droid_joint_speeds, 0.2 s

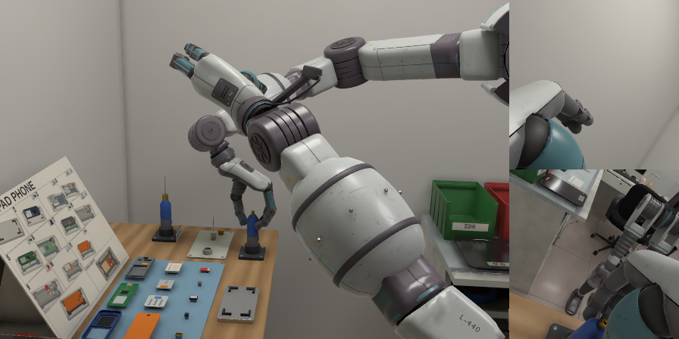R joints 98 41 -106 79 113 -96 -138, 636 -279 98, 0 -1 -100, -99 11 -1, 24, tips 21 35 153, 34 80 155, 9 78 155. L joints 35 40 -12 125 78 -23 50, 633 107 516, 16 -99 0, -89 -14 -43, 119, tips 21 14 152, 30 -130 154, 6 -130 154. Torso joints 531. Base. Camera 423 1155 630, 14 -95 -27, -99 -15 2

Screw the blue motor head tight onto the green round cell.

[-0.05, 0.36, 0.16, 0.10, 0.53, 0.72, 1.36, 0.94, 0.004, 0.045, -0.012, 0.000, -0.025, -0.005, 0.000, -0.019, -0.009, 0.03, 0.00, 0.02, 0.02, -0.01, -0.01, 0.03, 0.00, 0.000, 0.000, 0.000, 0.000, 0.000, 0.000, 0.000, 0.000, 0.000, -0.009, 0.000, 0.000, 0.00]
